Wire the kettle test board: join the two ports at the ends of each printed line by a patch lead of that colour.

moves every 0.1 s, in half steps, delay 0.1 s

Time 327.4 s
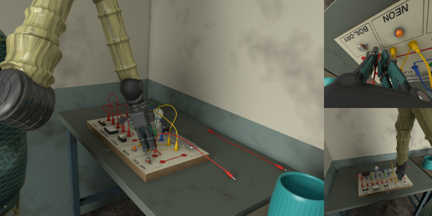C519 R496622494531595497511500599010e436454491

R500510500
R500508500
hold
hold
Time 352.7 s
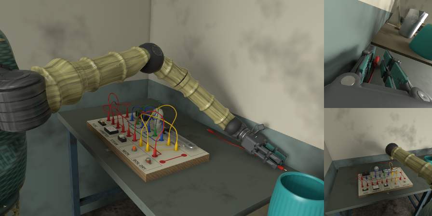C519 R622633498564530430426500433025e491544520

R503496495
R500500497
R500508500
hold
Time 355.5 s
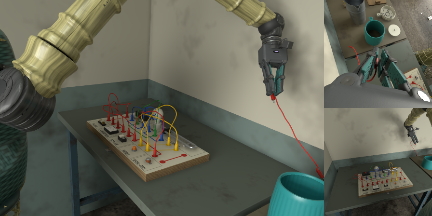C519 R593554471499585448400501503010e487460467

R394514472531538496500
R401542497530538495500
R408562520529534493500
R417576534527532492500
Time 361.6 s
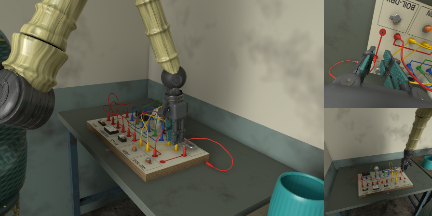C519 R519609489508600505445500583024e463446466

hold
hold
R499500501
hold
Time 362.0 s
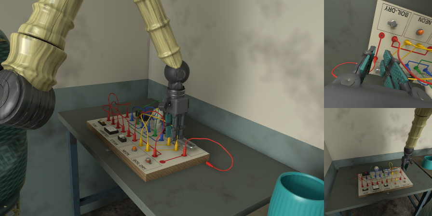C519 R519606489504600503445500584024e458445468

hold
R493470493494504511500
R495444488486510523500
R524444497481528530500
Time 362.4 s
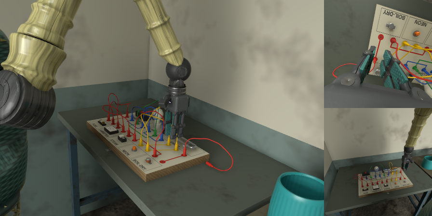C519 R518602488498600500447500585024e456445468

R562464509483546534500
R593484516487556536500
R602494518491562538500
R601498520494564538500
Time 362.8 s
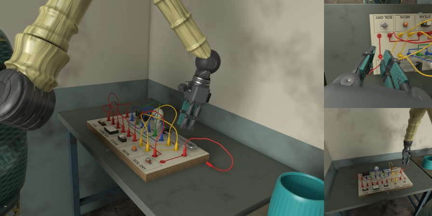C519 R532595490472596494478499598024e462451476

R599502521498564537503
R602512521502564536500e629574476
R604518523508564536503e628576463
R601524523512564535500e626578446
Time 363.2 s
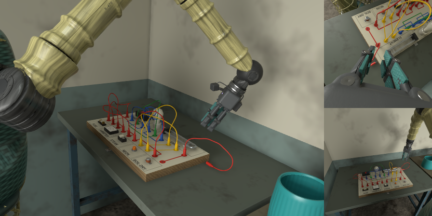C519 R553596494448585513524500597029e489467475

R592534522518562535506e621578432
R574558520526558538500e622590417
R553582514532552541507e620602409
R524600506536544540500e609606405
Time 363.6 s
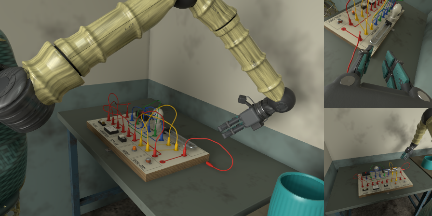C519 R570606499440564547562500579039e515484462

R495600494536536535500e591600407
R456570475526522523500e552554426
R426534459515512511500e517504450
R420508462
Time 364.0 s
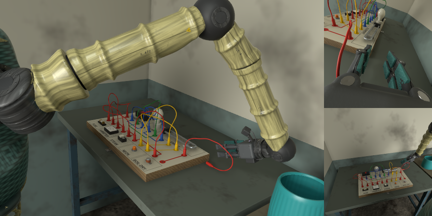C519 R568624495440538571577500564043e533503444

R432500469
R460496488
R480496499
R494498503
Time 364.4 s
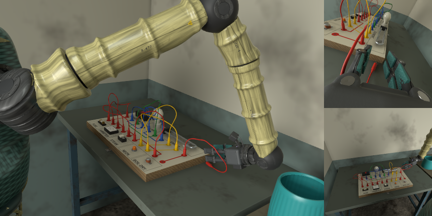C519 R557624490442537573578500563043e531496440

hold
hold
hold
hold
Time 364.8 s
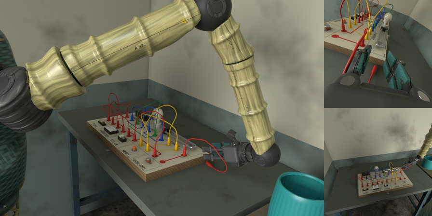C519 R556624491442538572578499563043e531497440

hold
hold
hold
R493494504
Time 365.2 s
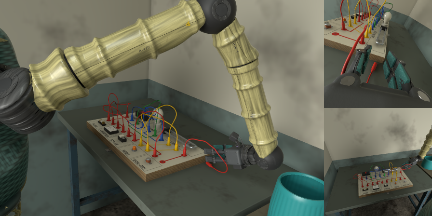C519 R557625490442537572578500563043e532498440

R491494505
R494496503
hold
R503502497
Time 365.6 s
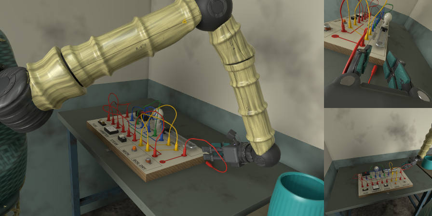C519 R555623491442537572578500563043e531497440

hold
hold
hold
R497506500500510500492
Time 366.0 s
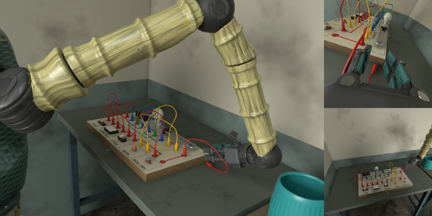C519 R556624490442537572578500563043e532498440

R499520499501522501482
R502532496504528502500
R504540496505528503500e519524467
R501538499504520502500e515524481
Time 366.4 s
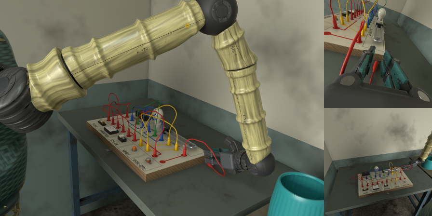C519 R556629490453535581586500550025e533499435

R499530501
R496514501
hold
R499508501
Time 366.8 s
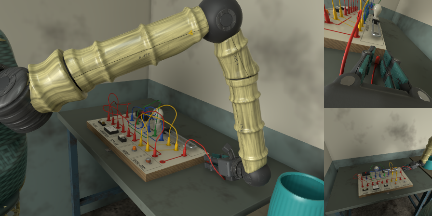C519 R556633490458533585589499545025e536503432

hold
hold
R499500501497500500500
R499494501497502500500
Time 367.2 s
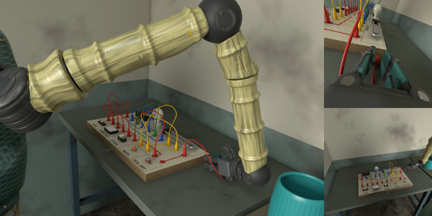C519 R556633490458533585589499545025e536504432

R499496501497504500500
R499500501499508499500
R497498503500510500500
R498494504500510500500
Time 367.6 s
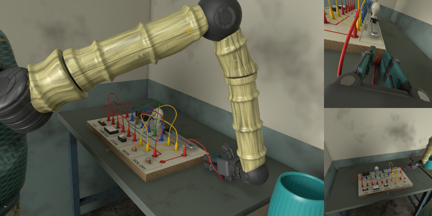C519 R556633490462534586591500541025e535502432

R500490503500510500500
R499490501500508500500
R499500501500506500500
R499512501
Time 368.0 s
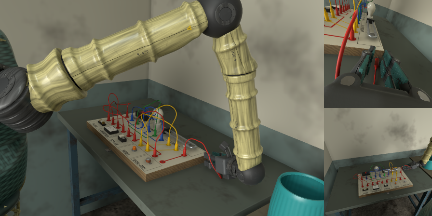C519 R556632490467534588594500535025e535500429

R500512500
R500504500500500500475
hold
hold
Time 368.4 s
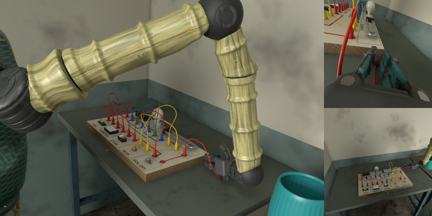C519 R556633491468534589594500534012e535501429

hold
R499498499
R499478499
R501454499497504500500e477456504
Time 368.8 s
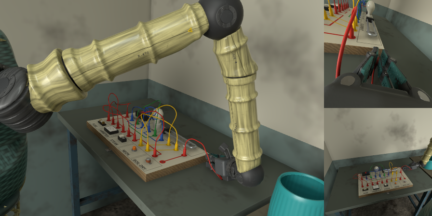C519 R556633490468534588594500534011e535501429

R508428491490518504500e457422506
R512412484483534508500e437396508
R517404477477548513500e419382511
R518406473474558516500e405380520
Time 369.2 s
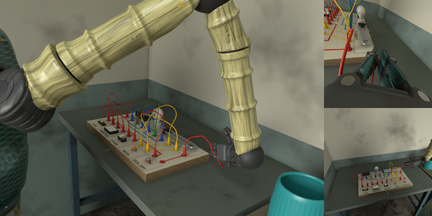C519 R559618487482541590598506517011e527485430

R514418471472564517500e396388528
R504436472472566514500e393402539
R491460475474566513500e394420555
R484480476474568510500e393434575
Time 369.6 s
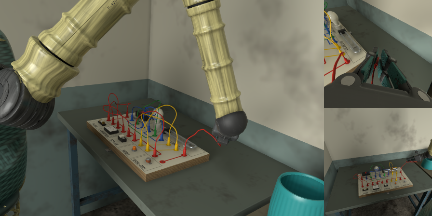C519 R561601481517557580593516468011e505461436

R474494480474568510500e389450594
R464496484472566511500e382464608
R460498485474568516500e381476610
R460500485476568519500e386482594
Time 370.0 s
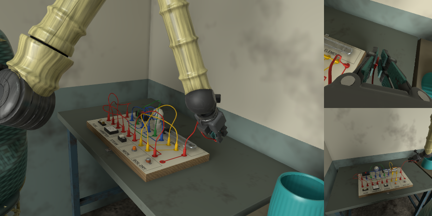C519 R556599476545573552565513425011e482450454

R461500484479568519500e402484564
R461500484482566522500e422484533
R460500485484566525500e449482503
R463500485489568526500
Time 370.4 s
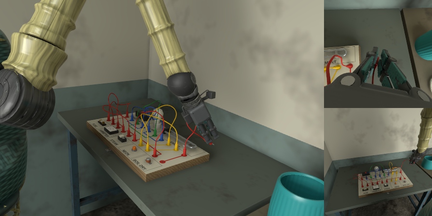C519 R547599473550585517520508402011e461446468

R463500485493568528500e513476437
R461500487496566528500e536478417
R458500489500566530500e558484400
R456502493504564531500e569492395
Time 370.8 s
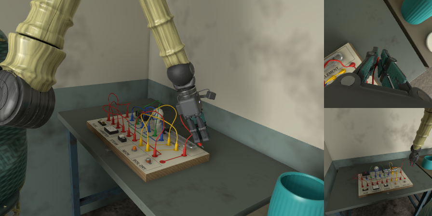C519 R539599469535593492470503405011e461441458

R449514500512558537500e586502380
R441524510525550542500e601516364
R438532518533538543500e609530352
R438536524536528540500e612548346
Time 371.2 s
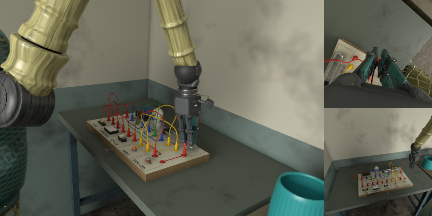C519 R528602470505600496434500425011e476441433

R438544526536522537500
R440552529537518532500
R452556530530512524500
R468554524518506514500e576572450
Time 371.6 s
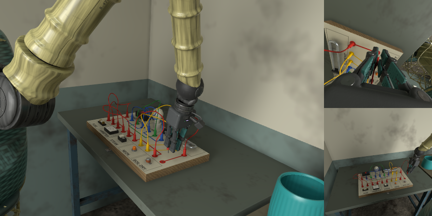C519 R515612475482596522423500436011e498453404

R485540516e551548482
R494518508
R497504503
hold
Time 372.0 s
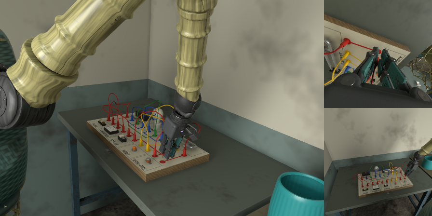C519 R513618478479594527422500437011e509464398

hold
hold
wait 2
R501500499
R504502499
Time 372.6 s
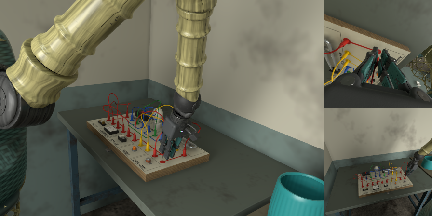C519 R512619478479594527422500437011e509464398

R504502499
hold
hold
hold
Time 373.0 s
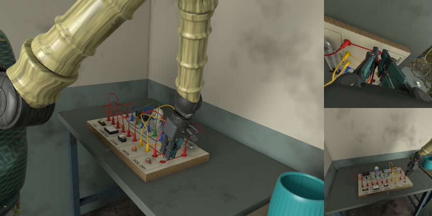C519 R513619477479594527422500437011e510464398

R497502500496500493500e487486528
R497506500491500487500e475472560
R496508501489500485500e475472568
R496512501492500488500e483482559
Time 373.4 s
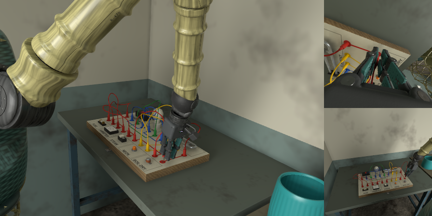C519 R513620477484596523422502437011e508461404

R499514499e497496535
R500514500499500499500e508506512
R499508499e508508500
R499508499e503504506
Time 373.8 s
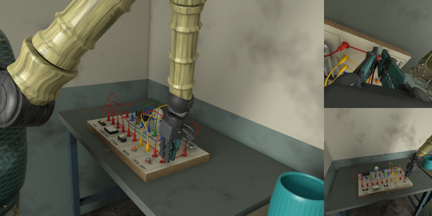C519 R513622477488597520423504437011e506460411

Re499502511
hold
hold
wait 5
R499498501
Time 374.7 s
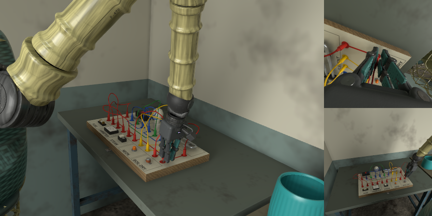C519 R513622477488597521423504437010e507460410

R499490501
R497492503
R496500504e507504496
R498508504e513510496
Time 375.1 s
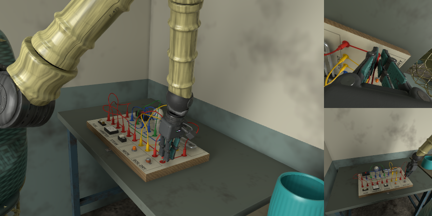C519 R512621477488597520423503437010e505459411

R500512503e514512498
R500508500e508508500
Re502502509
hold
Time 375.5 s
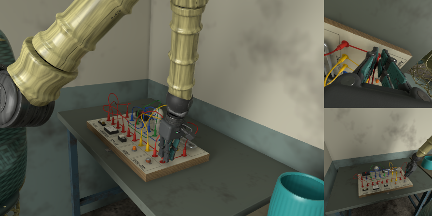C519 R512622478488597521423504437010e508461410

hold
R500508497503502503500
R502510496507500505500
R502514496
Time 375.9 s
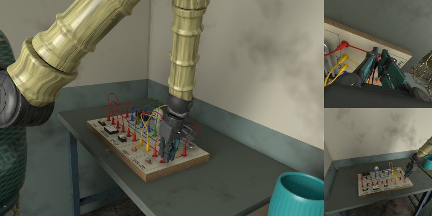C519 R512622478486597522422504437010e508462407

R501518499
R500522500
R500528500495502497500
R501532499
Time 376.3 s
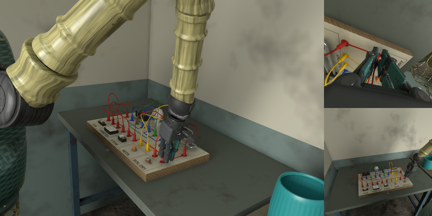C519 R512623478485596525423504437011e511465402

R503534497
R504530496
hold
R505516493
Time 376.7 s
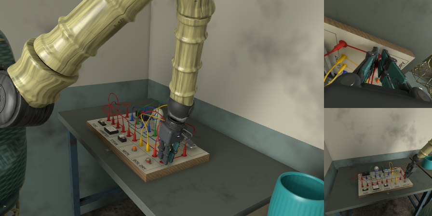C519 R512625478485596525422504437011e513466404

R506510492496500498500
R507506493
R506502495496500498513
hold
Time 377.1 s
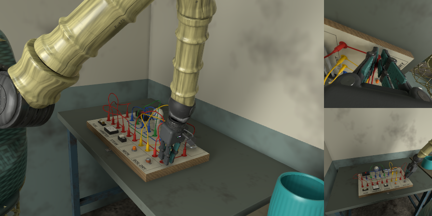C519 R512625478485596525422504437010e512466403

hold
hold
hold
hold
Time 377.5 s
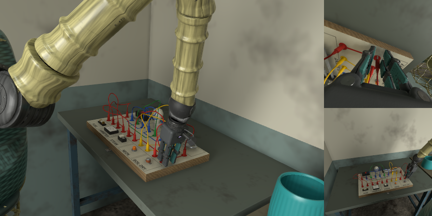C519 R513625477485596524422503437024e512465405

hold
R497492500496500498500
R497486500492500497500
R499484501490500495500
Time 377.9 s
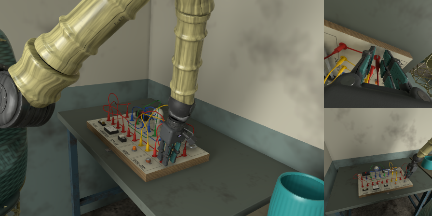C519 R513624477486597522422503437024e511464406

R499486501490502495500
R499492499
R499498499499500499500
R500500500
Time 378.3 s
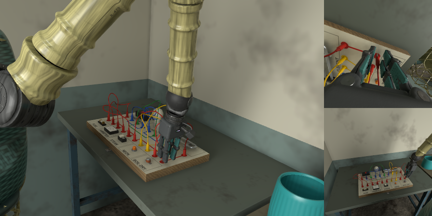C519 R512622477489598517422502437024e506459413

hold
R499500501500500500476
hold
hold
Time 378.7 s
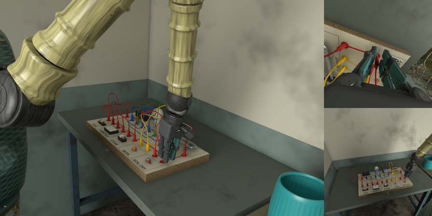C519 R512622477489598517422502437011e506459413

hold
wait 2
R500494500503500503500
R500492500505500506500
R501494499508500509500
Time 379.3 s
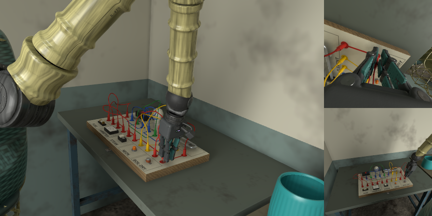C519 R512621477488598517422502437010e506460411

R501500499511500512500
R501502499512500513500
R500504500512500511500
R500508500509500508500
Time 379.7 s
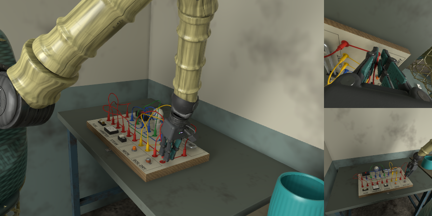C519 R513621477480595525422500437010e513467396

R499510501505500506500
R499512501
R500514500
hold
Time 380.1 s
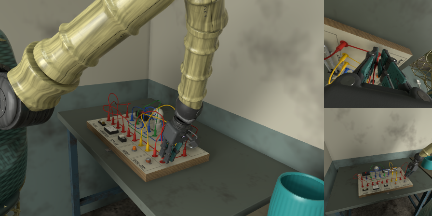C519 R513622477476592529422499437010e517474388

hold
R499504499
R497496500497500497500e489482521
R497494500500500500500e486480520
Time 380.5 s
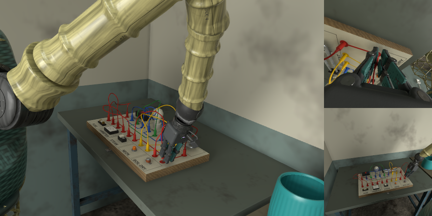C519 R513623477475592530422500437010e517475386

R497494500504500504500e492488509
R500502500507500505500e501502499
R500510500e509512495
R500514500501500501500e513516494
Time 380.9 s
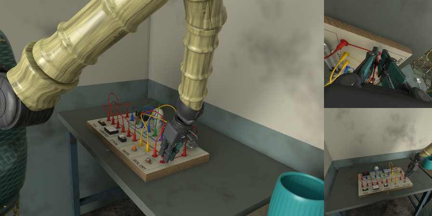C519 R513622477474591532422500437010e516473389

R499512499e513514496
hold
R499512499
hold
